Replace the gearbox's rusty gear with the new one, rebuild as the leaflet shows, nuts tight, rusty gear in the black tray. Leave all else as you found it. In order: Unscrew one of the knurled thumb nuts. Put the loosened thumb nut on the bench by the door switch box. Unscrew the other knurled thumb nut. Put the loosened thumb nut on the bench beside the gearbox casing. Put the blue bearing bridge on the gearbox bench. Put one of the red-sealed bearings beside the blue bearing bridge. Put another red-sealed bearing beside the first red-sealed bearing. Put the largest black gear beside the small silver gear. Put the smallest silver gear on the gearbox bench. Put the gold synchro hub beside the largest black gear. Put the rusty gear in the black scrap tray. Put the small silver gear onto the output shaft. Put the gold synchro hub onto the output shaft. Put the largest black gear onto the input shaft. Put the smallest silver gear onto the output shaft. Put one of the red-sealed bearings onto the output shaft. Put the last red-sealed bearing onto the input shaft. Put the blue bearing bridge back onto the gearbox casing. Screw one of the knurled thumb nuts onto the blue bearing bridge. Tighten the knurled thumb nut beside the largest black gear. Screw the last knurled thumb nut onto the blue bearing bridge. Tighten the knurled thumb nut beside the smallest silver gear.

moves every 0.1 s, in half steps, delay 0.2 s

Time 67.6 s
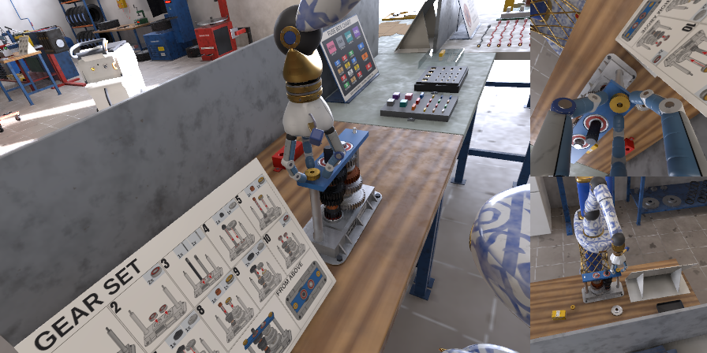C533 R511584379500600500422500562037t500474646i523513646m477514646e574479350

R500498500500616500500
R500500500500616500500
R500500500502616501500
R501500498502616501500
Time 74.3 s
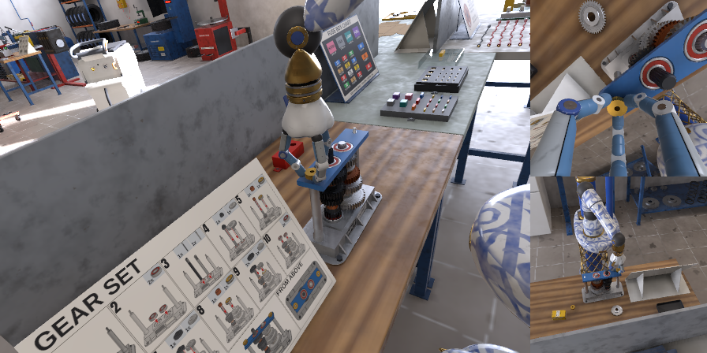C533 R511584379500600500598500479023t500480646i515508646m481510646e582483370

R503500499500506500500t500508497i490494495m510496496
R503498499500512500500t500501500i499500500m500500501e502502505
R500498500500526500500t500499500i501501500m499500500
R500498500500544500500t500499500i501501500m498501500
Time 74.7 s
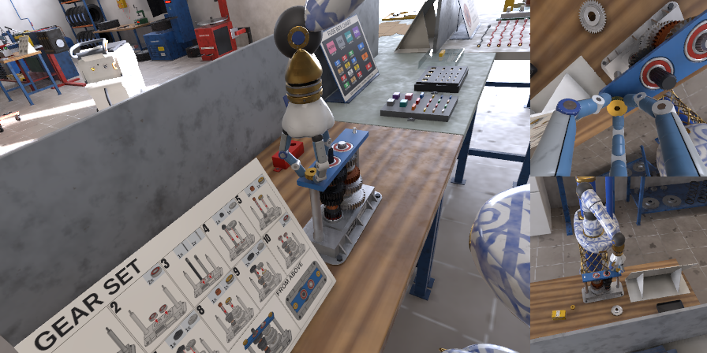C533 R511584379500600501597500475025t500478646i516508646m481510646e582483371

R500498500500572500500t500498499i501501499
R501498498500598500500t500498499i502502499m498501499
R500498500500612500500m498501499
R500498500500614500500t500499500i503502500m498501500
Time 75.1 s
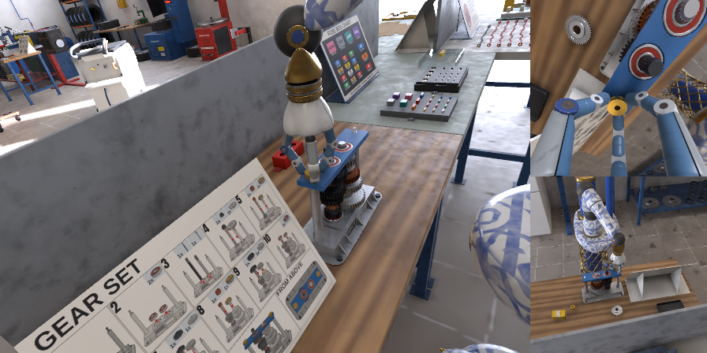C533 R511584379500600500573500432030t500476646i517510646m478512646e581482368

R499500502500616500500t500499501i504502501m500500501
R499500502502616501500t500499501i504502501m500500501
R500498500502616501500t500499501
R501498498500616500500t500499500
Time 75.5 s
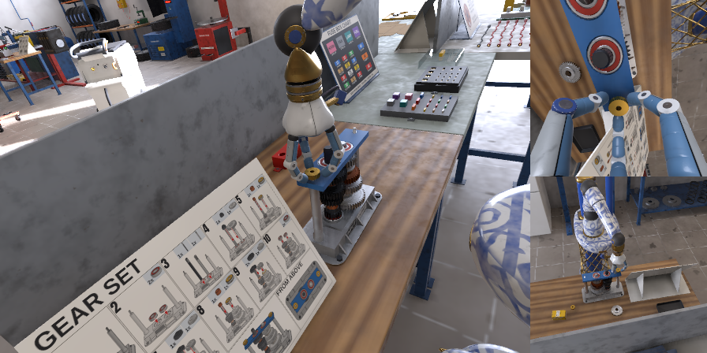C533 R511584379500600500498500400034t500475646i521512646m477513646e579480363

R502500501500616500500
R500500500500616500500
R500500500500616500500
R500498500500616500500m500501500
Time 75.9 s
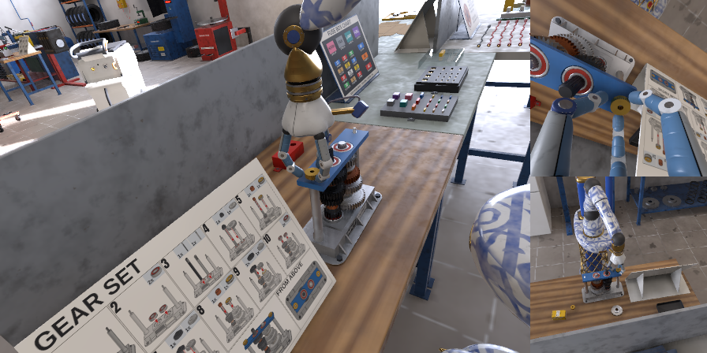C533 R511584379500600500424500435036t500474646i522513646m477513647e578480358

R500498500500616500500
R500500500502616501500
R500500500502616501500
R500500500500616500500
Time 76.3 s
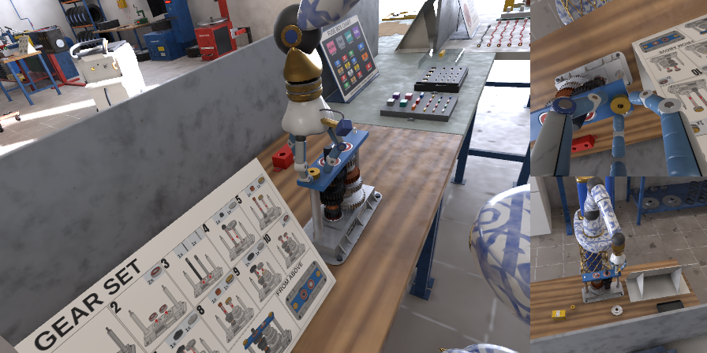C533 R511584379500600500401500514036t500474646i522513646m477513647e576479354

R502500501500614500500
R500500500500614500500
R500498500502614501500
R500498500502616501500
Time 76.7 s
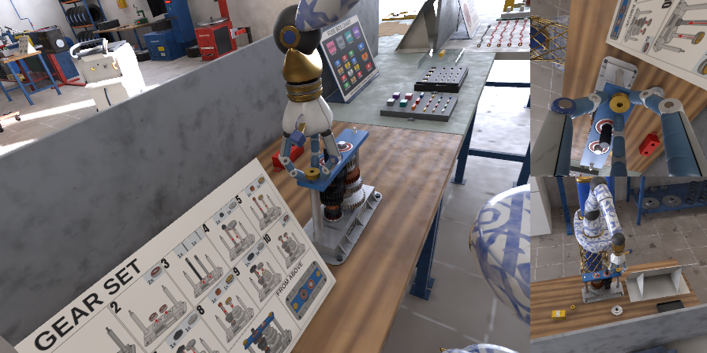C533 R511584379501600500445501584036t500474646i522513646m477514647e574479350

R500500500501616503500
R500500500499616502500
R500500500500616500500
R500500500500614500500
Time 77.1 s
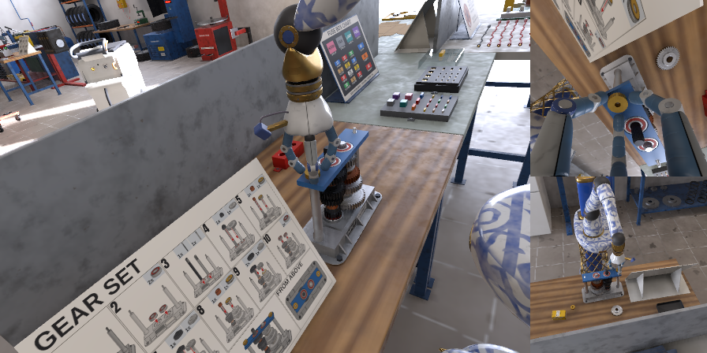C533 R511584379500600500527500596036t500474646i522513646m477514647e573480346

R500500500502616501500
R502498501502616501500
R502498501500616500500
R500500500500616500500
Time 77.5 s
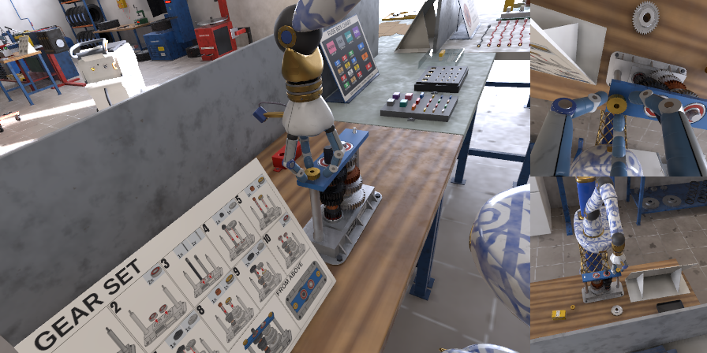C533 R511584379500600500590500544036t500474646i522513646m477514647e571480341

R500502500500614500500
R500502500502608501500
R500502500500584500500e480512465
R500502500500558500500e477514462
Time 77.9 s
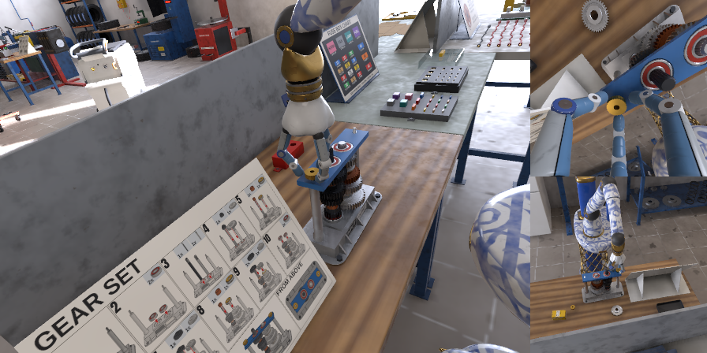C533 R511584379500600500593500464036t500474646i522513646m477514647e568482337

R498500499500528500500
R500500500
hold
hold
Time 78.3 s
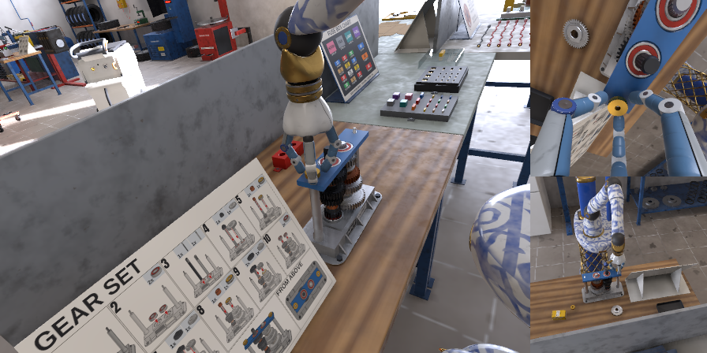C533 R511584379500600500580500440036t500474646i522513646m477514647e565483332

Rt500502500i498499500m502498500
Rt500505500i496498500m504497500
hold
Rt500505500i496498500m501500500
Rt500505500i496498500m500500499
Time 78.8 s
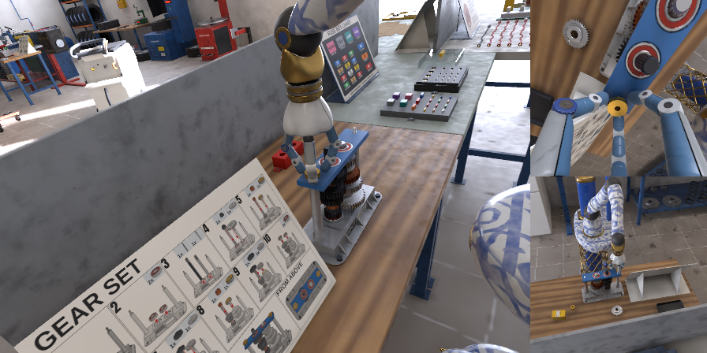C533 R511584379500600500581500441031t500477646i520512646m479512647e565483332

Rt500499500i496498500
Rt500499500i496498500
Rt500504499i497498499m503498499
Rt500511496i491494495m511494496
Rt500514494i486492492m516491493
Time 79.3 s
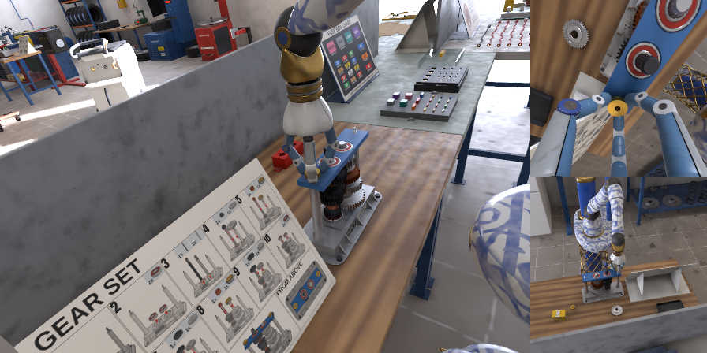C533 R511584379500600500581500441026t500479647i516509647m479512646e565483332

R500500500500498500500
R500500500500482500500e496504489
R501498498500460500500i486492492
R501498498500430500500i486491492m515492493
R503500499500402500500t500513494i485491491m516491492
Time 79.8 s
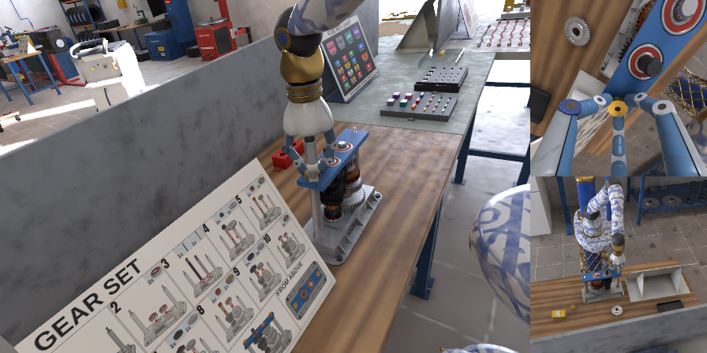C533 R511584379500600500588500452024t500481646i515509646m480511646e565484331

R503500499501388498500t500515493i483490490m518490491
R503498499501384498500t500517492i482490489m519490490
R503498499498382499500
R504500500498382499500
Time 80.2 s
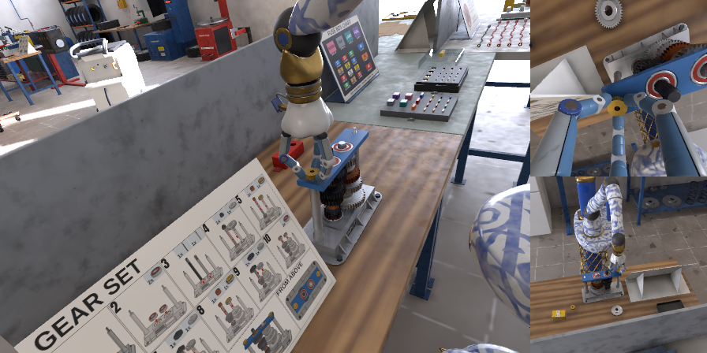C533 R510584379500600501596500526023t500480646i515508646m481511646e567482336

R504500500500382500500
R506498501501382498500
R506498501499384497500
R507500503499382497500
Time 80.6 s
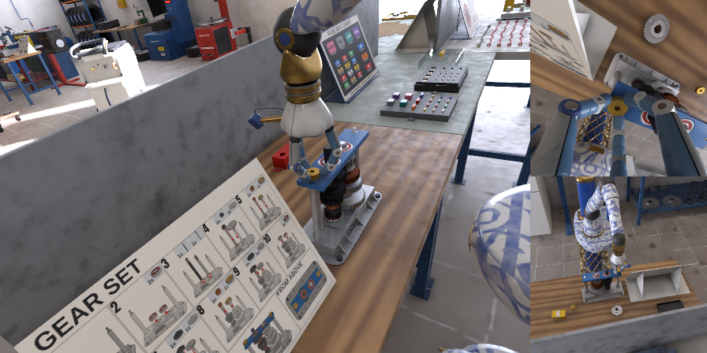C533 R510584379500600500544500590023t500480646i516508646m482511645e570480341

R507500503498382499500
R507500503500382500500
R507500505500382500500i479492489m515489491
R507500505501382498500
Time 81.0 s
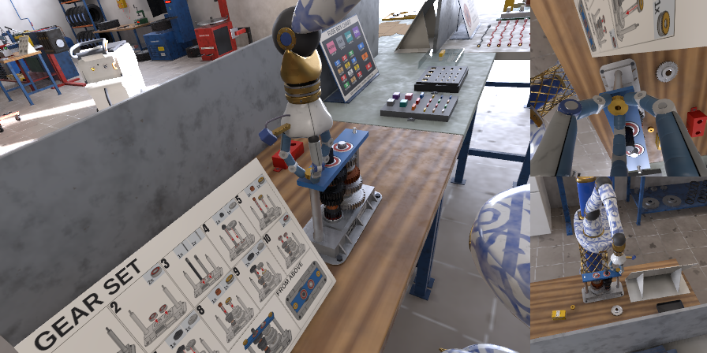C533 R510584378500600500461500592023t500480646i517508646m483512645e572480346

R506500507501382498500
R506500507501382498500
R504500506501382498500
R504500506501384498500
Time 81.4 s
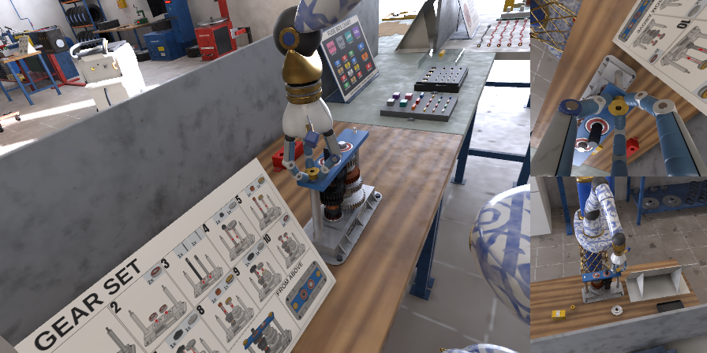C533 R511584378500600500405500530023t500481646i517509646m483512645e574479350

R503500508500384500500t501516492i479491489m515487491
R501500507500384500500
R501500507500382500500
R499500506501384498500
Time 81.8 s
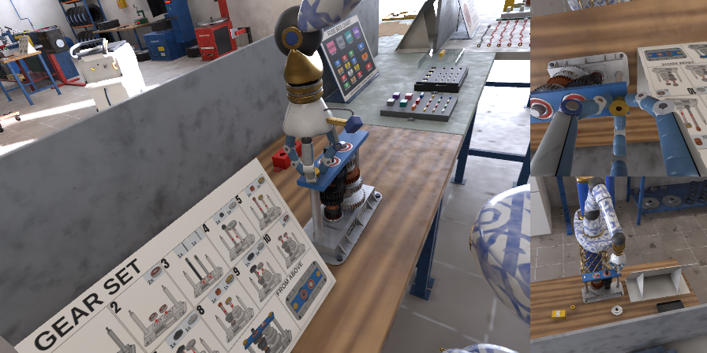C533 R511584378500600500414500449023t500482646i516510646m482512646e576479355

R499500506500384500500t501515493
R500500504500382500500t501515493i479489488m517487490
R498500504500382500500
R499500502500382500500
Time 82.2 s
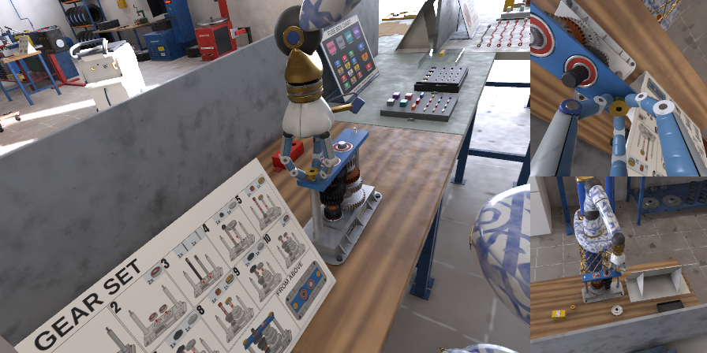C533 R511584379500600500481500402023t500482646i515511646m481512646e578480359

R499500502500384500500
R500500500500384500500t501515493i481488489m520488490
R500500500500384500500
R500500500500390500500e506504516
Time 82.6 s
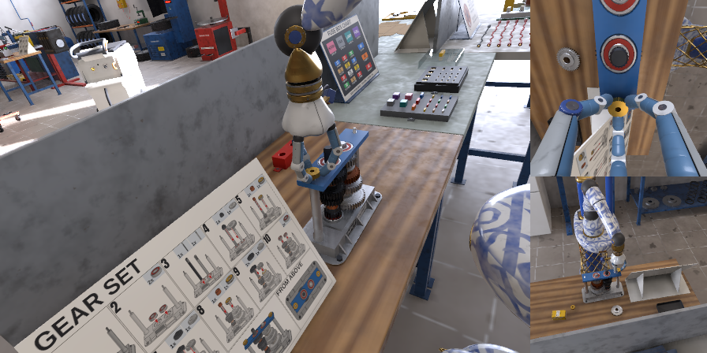C533 R511584379500600500562500421023t500482646i514510646m479511646e580481364

R501500498500416500500t501516492i483489489m521490489
R501502498500442500500e508506523
R503502499500470500500
R503500499
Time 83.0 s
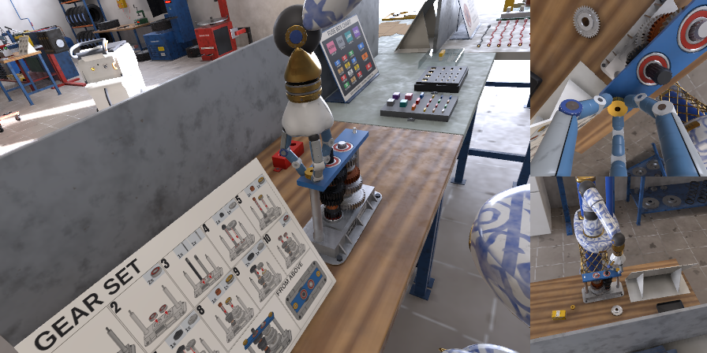C533 R511584379500600500596500474023t500481646i514509646m480511646e581482368

hold
R503500499498500499500
hold
hold
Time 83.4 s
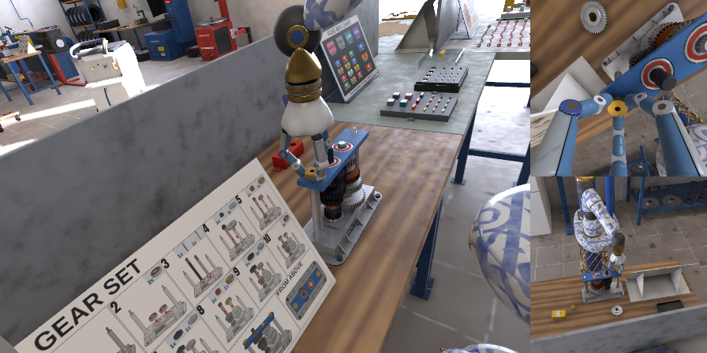C533 R511584379500600500598500479023t500481646i515509646m480511646e582482369

hold
R503496497
R503492497t501516492m520491490
R503488497
R503500499
hold
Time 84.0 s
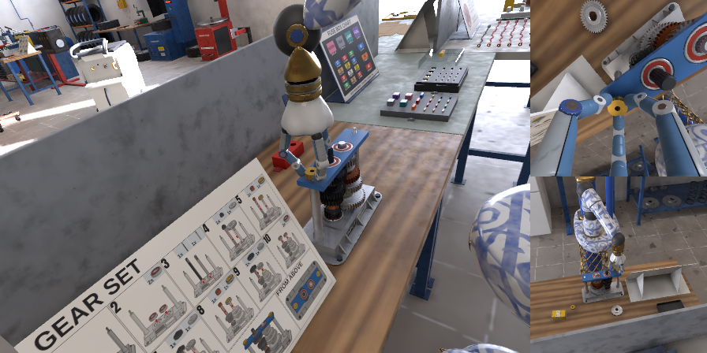C533 R511583379500600500598500479023t500481647i515509646m481511646e582482369

hold
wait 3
Rt501517492i483490490
R503500497e503502508
hold
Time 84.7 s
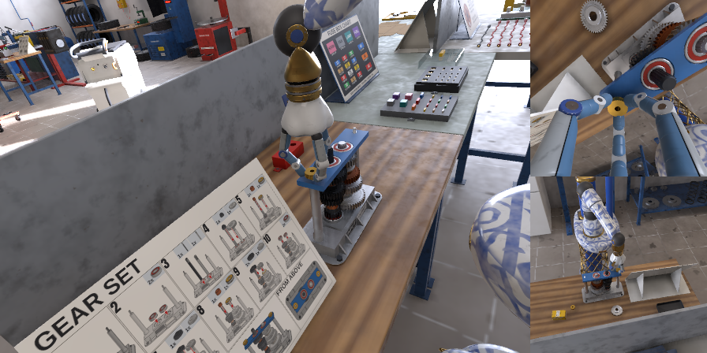C533 R511584379500600500598500479023t500481646i515509646m481512646e582482369

hold
hold
R503500499500506500500t501509496i491495495m510495495
R503498499500514500500t500501500i499500500m500500501e502502505
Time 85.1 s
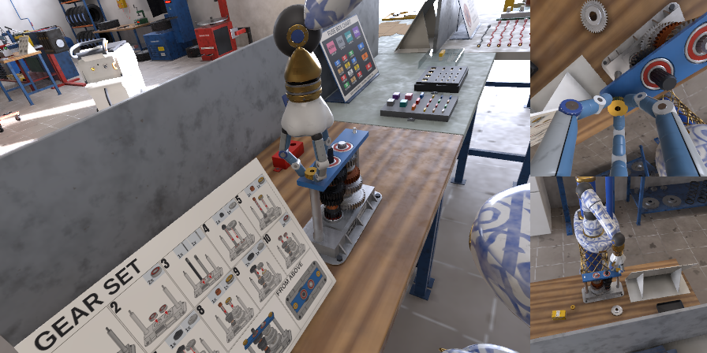C533 R511584379500600500598500478023t500481646i515509646m481512646e582482371

R503498499500526500500t500499500i501500500m499500500
R503498499500544500500t500499500i501501500m498500500
R503498499500572500500t500498499m498501499
R503498499500596500500t500498499i502502499m498501499
